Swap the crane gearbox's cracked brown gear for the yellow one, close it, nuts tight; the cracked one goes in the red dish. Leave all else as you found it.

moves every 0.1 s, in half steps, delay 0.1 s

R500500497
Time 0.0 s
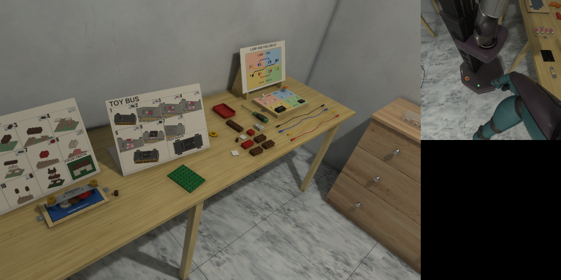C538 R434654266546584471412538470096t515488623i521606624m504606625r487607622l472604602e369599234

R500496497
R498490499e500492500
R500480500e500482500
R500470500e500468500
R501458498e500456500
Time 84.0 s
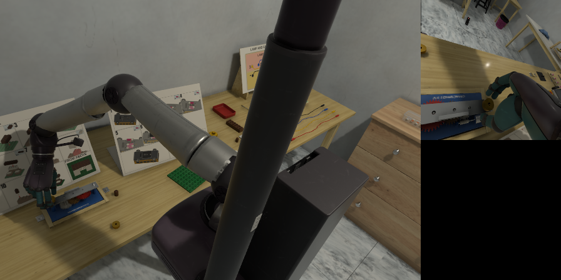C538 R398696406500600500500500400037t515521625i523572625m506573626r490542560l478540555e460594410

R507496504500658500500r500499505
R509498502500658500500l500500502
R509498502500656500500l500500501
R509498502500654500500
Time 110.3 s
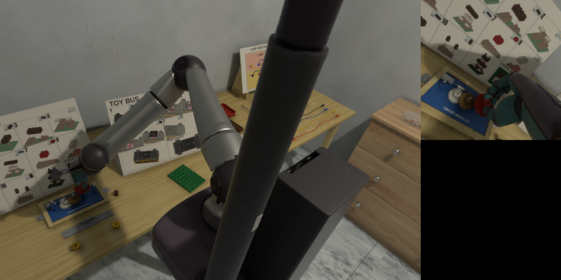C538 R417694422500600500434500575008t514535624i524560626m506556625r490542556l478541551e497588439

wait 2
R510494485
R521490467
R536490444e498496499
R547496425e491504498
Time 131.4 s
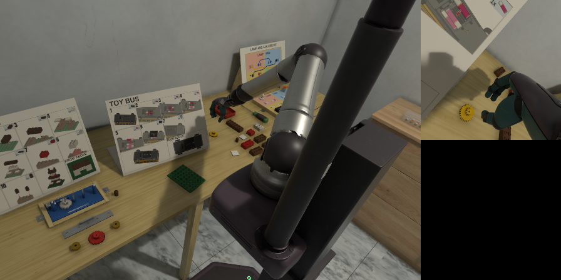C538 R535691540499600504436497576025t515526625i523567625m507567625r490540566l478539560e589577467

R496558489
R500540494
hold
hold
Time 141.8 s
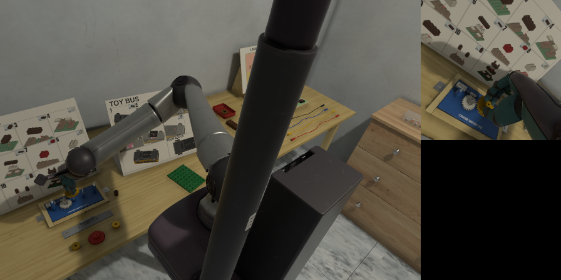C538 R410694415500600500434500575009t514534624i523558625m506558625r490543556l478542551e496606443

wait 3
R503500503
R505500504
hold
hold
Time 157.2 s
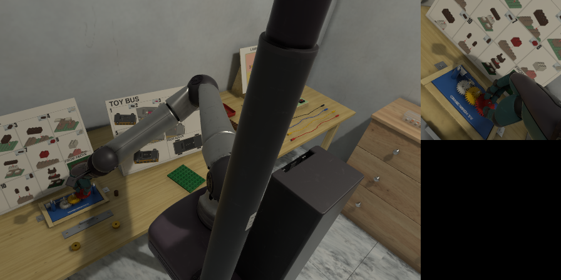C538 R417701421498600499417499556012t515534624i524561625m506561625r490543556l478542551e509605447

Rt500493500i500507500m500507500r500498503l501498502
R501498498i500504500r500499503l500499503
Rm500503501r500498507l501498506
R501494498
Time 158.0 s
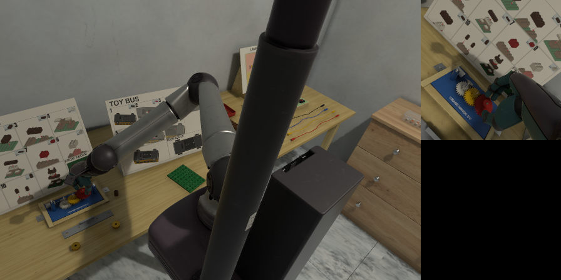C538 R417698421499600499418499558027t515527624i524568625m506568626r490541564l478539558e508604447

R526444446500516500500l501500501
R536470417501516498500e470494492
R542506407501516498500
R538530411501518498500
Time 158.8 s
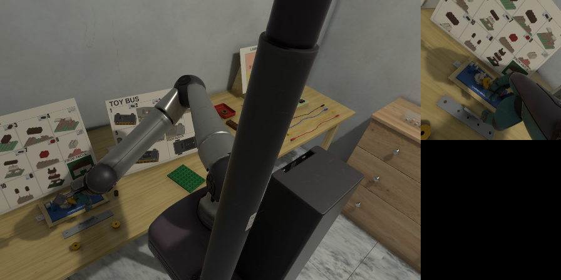C538 R425698402499600500430499572027t515526624i524568625m506568626r490541566l479539559e499606444

R509532484
R505516491500506500500
hold
hold
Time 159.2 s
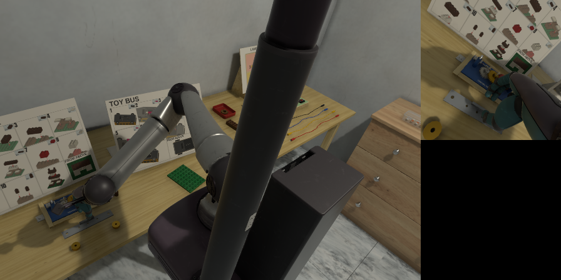C538 R426703399500600500434500576027t515526624i524568625m506568626r490541566l479539559e495612443

R503498500
hold
R503500500
R503514500
R503530503
R503540503
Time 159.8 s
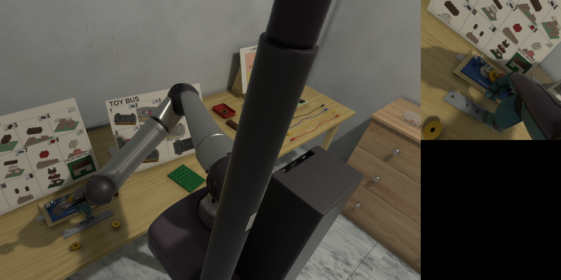C538 R426704400500600500434500576027t515526624i524568625m506568626r490541566l479539559e495612443

R503538503
R503526500
hold
hold
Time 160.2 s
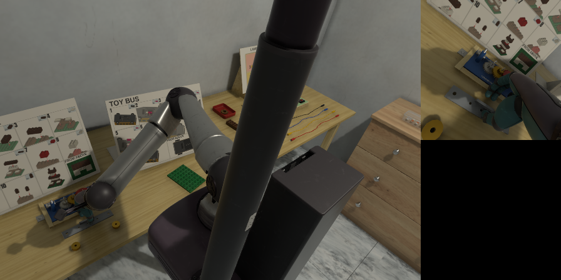C538 R426709400500600500434500576027t515526624i524568625m506568626r490541566l479539559e494615442

hold
hold
Rt500503501i500496501m500494500
hold
Rt500504500i500495500m500494499
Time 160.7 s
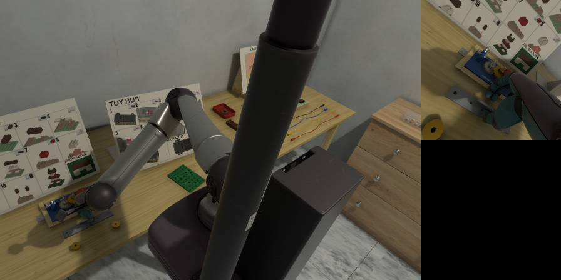C538 R426710400500600500434500576023t515528624i524566626m506565626r490541566l479539559e494616442

Rt500505500i500493500m500494500
Rt500505500i500493500m500495500
Rt500504500i500494500m500495500
Rt500505500i499493500m500494500
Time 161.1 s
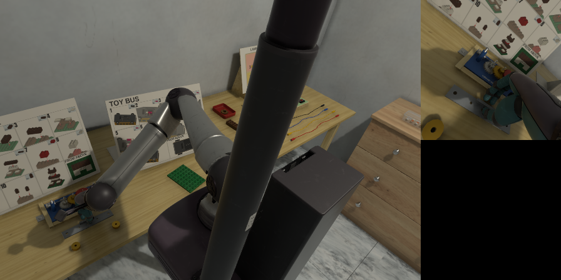C538 R426710400500600500434500576010t515533625i524558626m506558625r490541566l479539559e494616442

Rt500505500i499493500m500495500
Rt500505500m500495500
Rt501504498i499496498m500498498
Rt501511496i499494497m500496497r500500498l500500498
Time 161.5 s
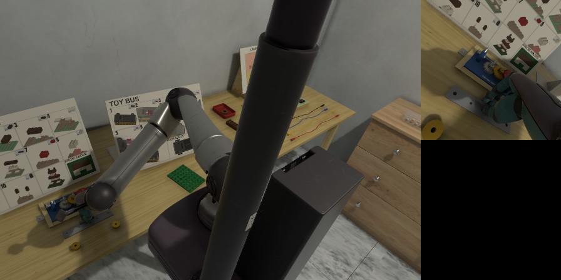C538 R426710400500600500434500576003t515535625i524553627m506554626r490541566l479539559e494616442

Rt502518493i498492496m499494496r500500497
R502496501m499493496l501500497
R502486501t503517494i498491497r500500497e507496504
R502472501m499492496r500500497l501501498e506486502
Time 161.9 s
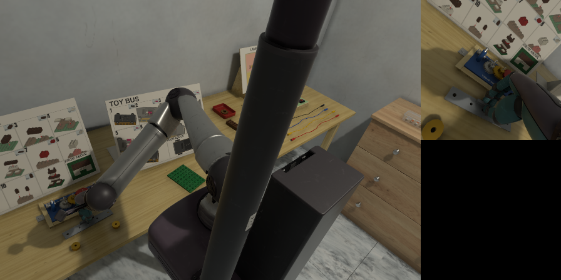C538 R426710400500600500434500576001t514537624i524553626m506554625r490541563l479539557e494616442

R499454502l500500498e509474505
R495438506r500500497l500500498
R484420518e519450506
R475412531m500493497r500501497l500501498
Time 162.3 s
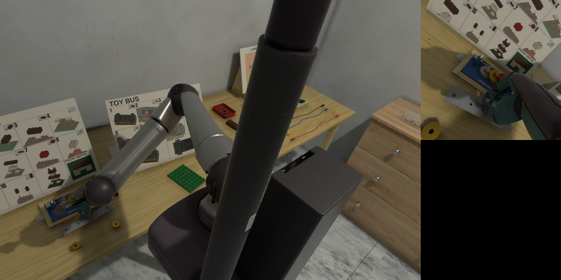C538 R426703400500600500434500576001t515537624i524552626m505553625r490541560l479540554e495613443

R460416545
R451426556
R443450562r500501498l500501498e511466502
R443472565e504484501
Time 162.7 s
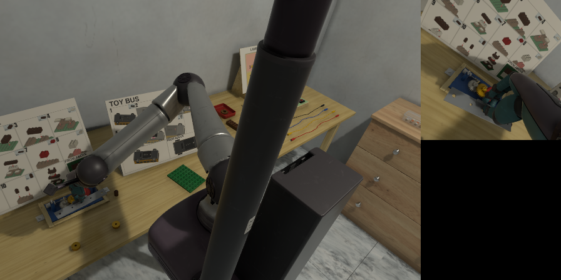C538 R419691407500600500434500576001t515537624i524552626m506554625r490541557l479541552e498604444

R447488560e497498500
R454498553e497502500
R466504539e496506499
R478508526e496508499
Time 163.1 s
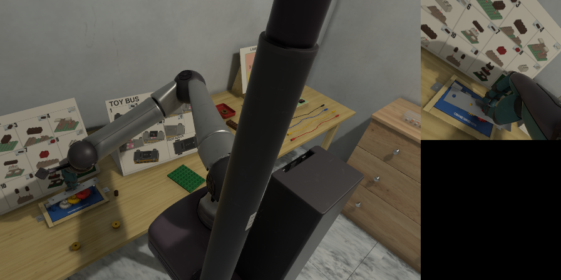C538 R411689416500600500434500576001t515537624i524552626m506554625r490542556l478541551e499602444

R490508515e496508499
Re496506499
hold
hold
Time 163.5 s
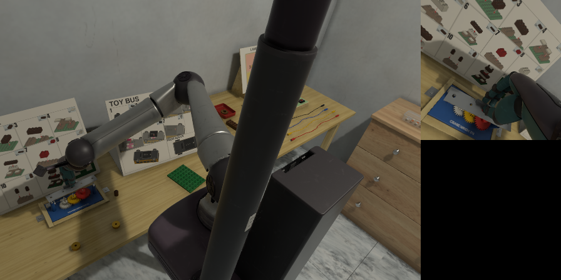C538 R409690419500600500434500575001t515537624i524552626m506554625r490542556l478541551e498603443

hold
hold
R501500498503510503500
R501502498506518502500
R501506498504518501500
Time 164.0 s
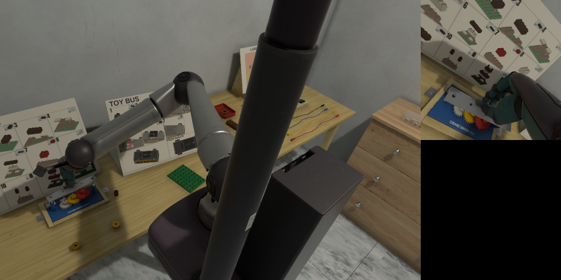C538 R409690419500600501436499577001t515537624i524552626m506554625r490542556l478541551e498603443

R501510498
R503512500
R503512500
R503508500
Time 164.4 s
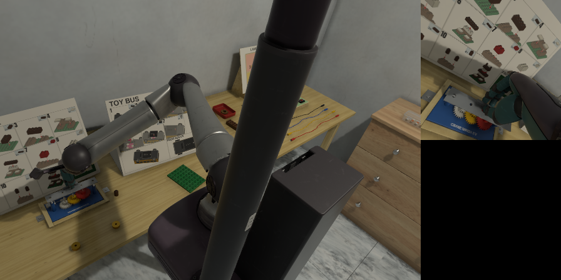C538 R409692419500600502441498581001t515537624i524552626m506554625r490542556l478541551e495604442

hold
hold
hold
Rt503517494i497490496r499501500
R501498498502500501500
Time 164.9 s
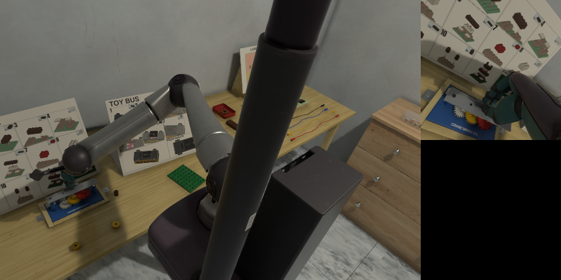C538 R409693419500600502441498581001t515537624i524552626m506554625r490542556l478541551e494605442

R501500498
R501502498
R503504500
R503504500
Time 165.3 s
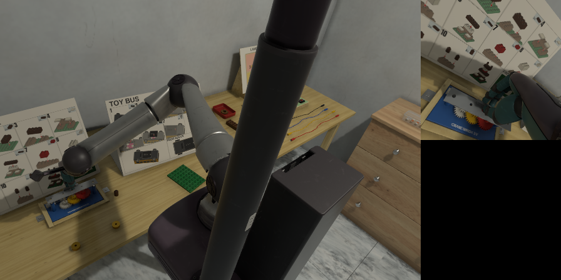C538 R409693419499600503441497581001t515537624i524552626m506554625r489543556l478541551e494605442

R503506500
R503506500
R501508498
R501510498
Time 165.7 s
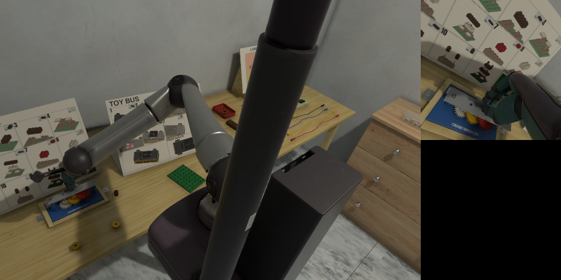C538 R409694419499600503441497581001t515537624i524552626m506554625r489543556l478541551e494605442

R501510498e502514501
R503510500
R503510500
R503506500
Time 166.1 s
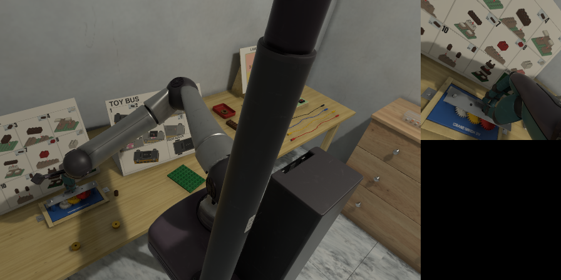C538 R409696419499600503441497581001t514537624i524552626m506554625r489543556l478541551e494607442

R503506500
hold
hold
hold
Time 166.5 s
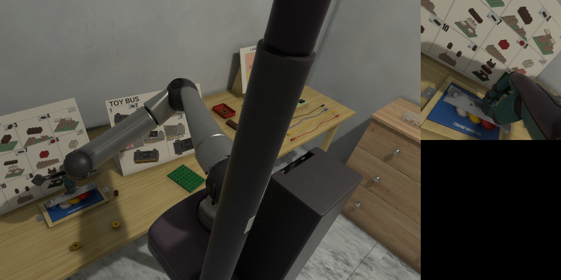C538 R409697419499600503441497581001t514537624i524552626m506554625r489543556l478541551e494608442

hold
Rt501509497i498495498m500496498
Rt500499500i500499500m500499500
Rt500498500i500502500m500502500
Rt500496500i500504500m500504500
R503498500t501491500i500514499m500512500r500499502l500499501
Rt501484500i500519499m500517500r500499504l501498505
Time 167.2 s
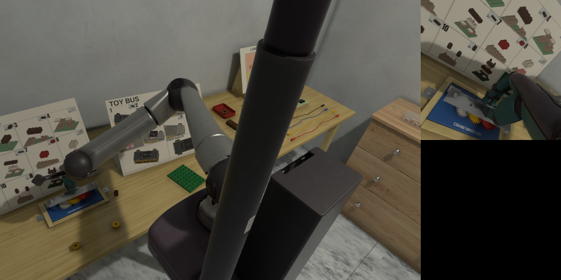C538 R409697419499600503441497581006t514534624i524554626m506556625r489543556l478541551e494608442

Rt501489500l500499504
Rr500499506l500499503
Rl501499504
Rt500501500r500499504l501499504
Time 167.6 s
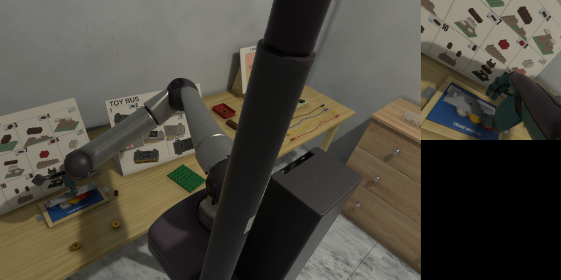C538 R409697419499600503441497581036t515521624i524572625m506572625r490541561l478540555e494608442

R501486498t500501500
R501468498500498500500r500500502
R507454483l500500501
R520456456498496499500
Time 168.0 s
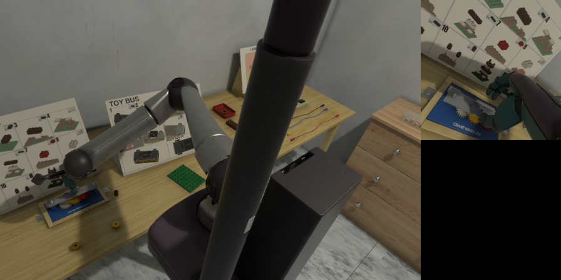C538 R409696419499600503441497581036t515521624i524573625m506573625r490540565l479539559e494607442

R532468421497496500500e490486494
R544484392497494500500e474502488
R548504375e458518482
R551522369498494499500e445530475
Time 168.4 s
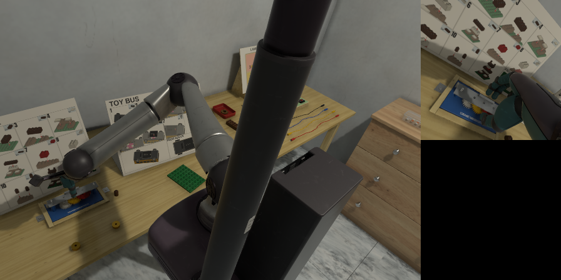C538 R412690410499600502440498580036t515521624i524573625m506573625r490541566l478539559e493604441

R550538373e434544466
R545546385498496499500e434550463
R540550400498496499500e440550466
R535546414498494499500e448548465
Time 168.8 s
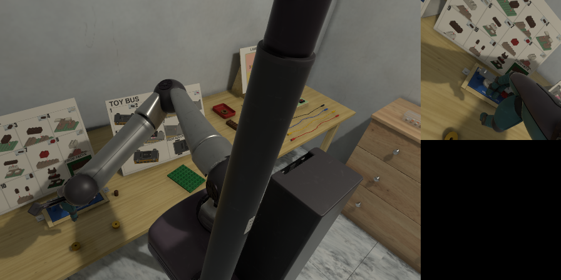C538 R419695390500600501438499578036t515521624i524573625m506573625r490541566l478539559e484609437

R529540427
R526532440498494499500
R518522458
R512514474
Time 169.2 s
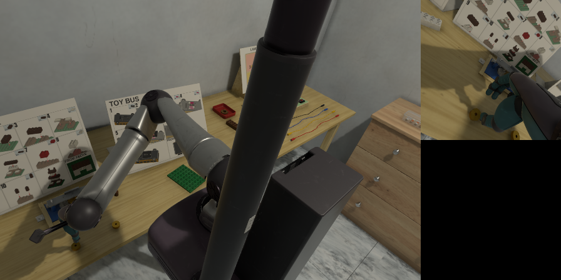C538 R424702378500600501436500576036t515521624i524573625m506573625r490541566l478539559e477616432

hold
hold
hold
hold
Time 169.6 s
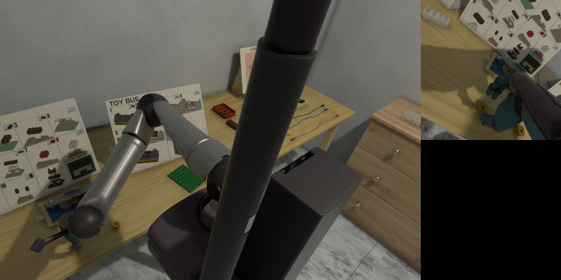C538 R425704375500600500435500576036t515521624i524573625m506573625r490541566l478539559e475617431

R504514501
R507530504
R507540504499500502500
R507538504
R505526504
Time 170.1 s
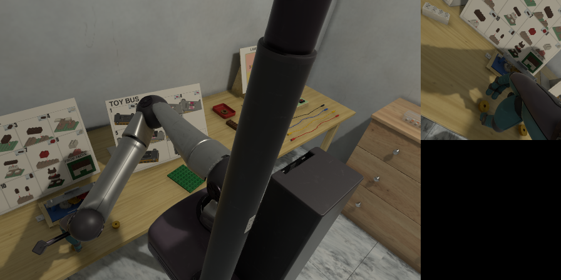C538 R426707375501600500435500576036t515521624i524573625m506573625r490541566l478539559e474619431

hold
R502504501
hold
hold
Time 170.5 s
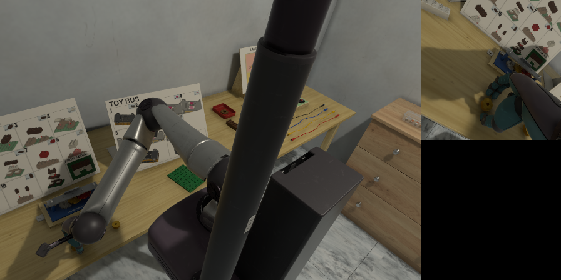C538 R426710375500600500435500576036t515521624i524573625m506573625r490541566l478539559e475621431

Rt500510500i500489500m500489500
hold
Rt500502500i499500500m500499500
Rt500508498i499498499m500498498r500500499l501501499
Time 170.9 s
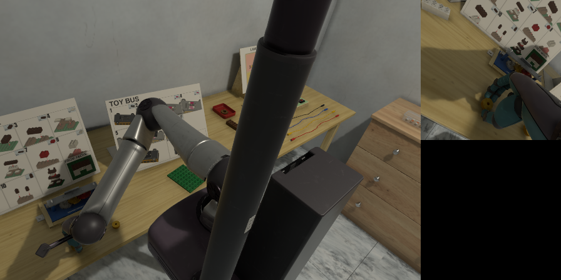C538 R426710375500600500435500576021t515528625i524564625m506564626r490541566l478539559e474621431

Rt501516495i499495498m500494497r500500497l501501497
Rt502520494i499490498m500490497
Rr500500497l501500497
Rt501510497i499493498m500495498r500500497
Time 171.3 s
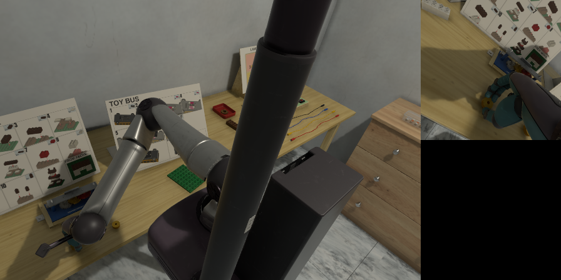C538 R426710375500600500435500576017t516532623i524565625m506564625r490541563l479539556e474621431

R503492500500478500500l501500498e514484512
R506482500500438500500t500510497r500500497l500500498e536448529
R503468503502398501500i499494499l500500498e566404550
R502452507502372501500t501512497r500501497l500500498e584366550
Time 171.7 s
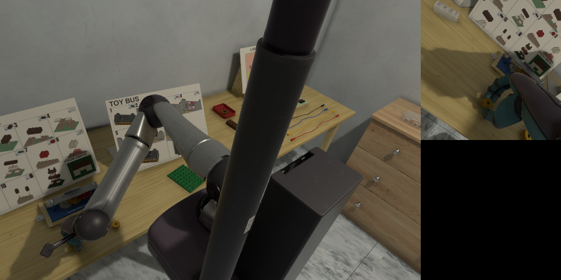C538 R426709375500600500419500558018t516531624i524565625m506563624r490541560l479539554e478615434

R491444516500364500500t501514496i499493498m500494498r500501497l500501498e593350542
R481444528500366500500t501516495i499492498e581344517
R467450543500372500500t501517494i499491497m500493497r500501498l500501499e547336483
R458454554499376502500t501518494i498490497m500492497l500501499
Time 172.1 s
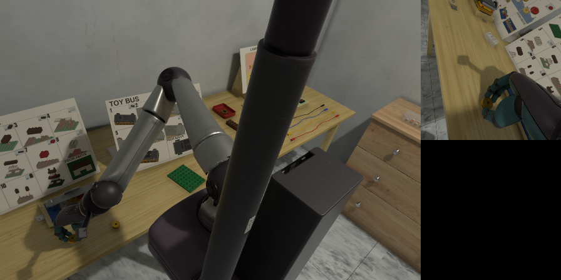C538 R424702378501600501400501500017t516532624i524565625m506563624r490541557l478540552e488598438

R450454560497382503500r500501499l500501499
R442452566497380503500
R437450569497374503500
R435454574500368500500
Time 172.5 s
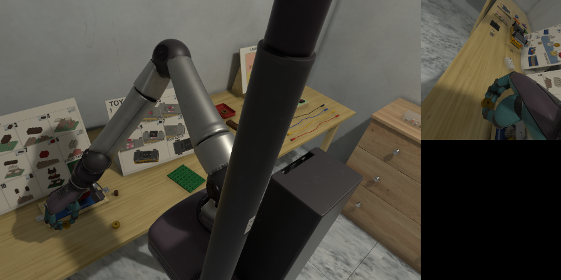C538 R416696387499600500419500441017t515532624i523565625m507563624r490542556l478541551e486575428

R437462572501362498500
R442474569503360497500
R447486563503358497500e400606460
R454494555503358497500e397618447
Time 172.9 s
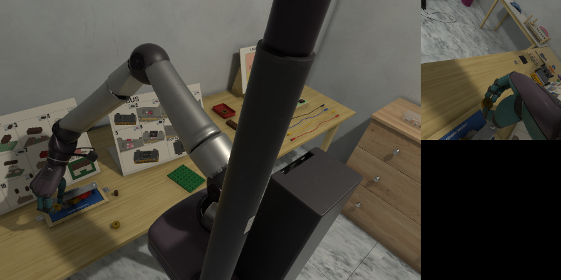C538 R405691397498600500479500402017t515532624i523565625m507563624r490542556l478541551e473576419

R459498547503358497500
R468506536501358498500
R480514523501358498500
R489516512501384498500
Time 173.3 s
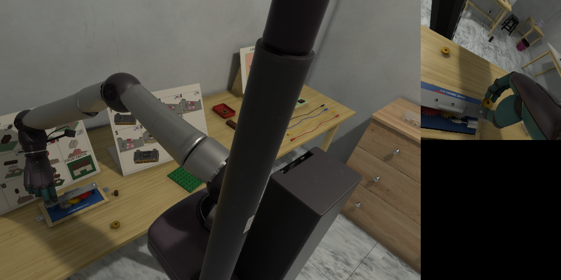C538 R399691405499600500552501415017t515532624i523565625m507563624r490542556l478541551e458594411

R496510502501424498500
R500504500
R503500500501486498500
R503500500t501511497i499493498m499495499r500501500
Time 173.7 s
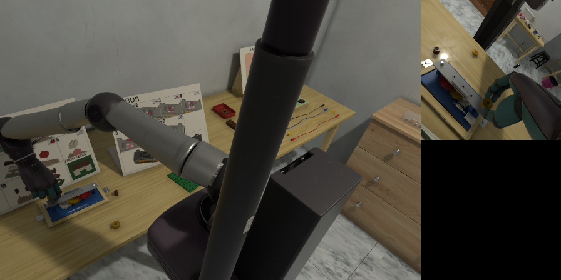C538 R398693406499600500582500443017t515532624i523565625m507563624r490542556l478541551e451603402

hold
hold
hold
R498498499
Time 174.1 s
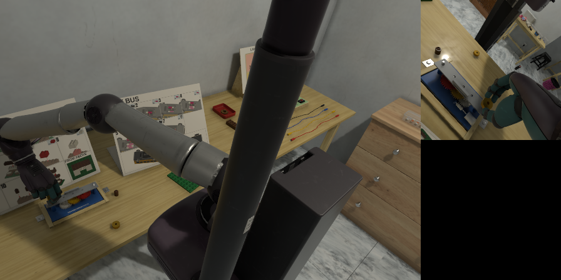C538 R398693406500600500583500444018t515531624i523565625m506563625r490543556l478541551e451604401

R494500498
R493500496
R495502496
R498504499
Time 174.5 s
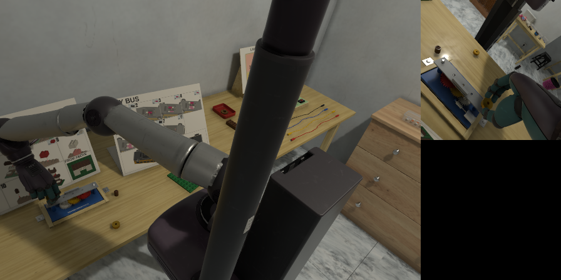C538 R397693405500600500583500444018t515531624i523565625m506563625r490543556l478541551e450606400

R503506500
R503506500
R503506500
R503506500
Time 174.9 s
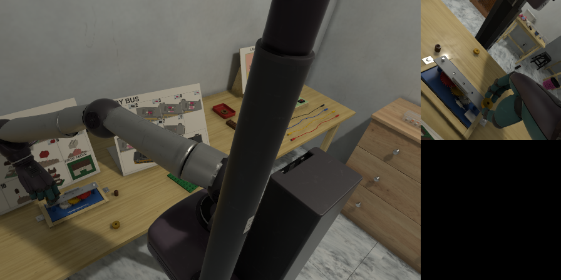C538 R396694405500600500583500444018t515531624i523565625m506563625r490543556l478541551e450607400

R503506500
R503508500t500514496i499492498m500494498
R503498500t501517495i499491498m500493497
hold
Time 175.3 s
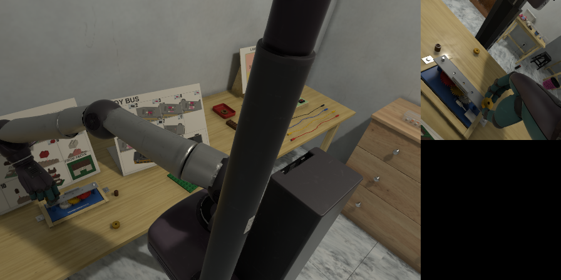C538 R396695405500600500583500444017t515532624i523565625m506563625r490543556l478541551e450608400

hold
hold
hold
hold
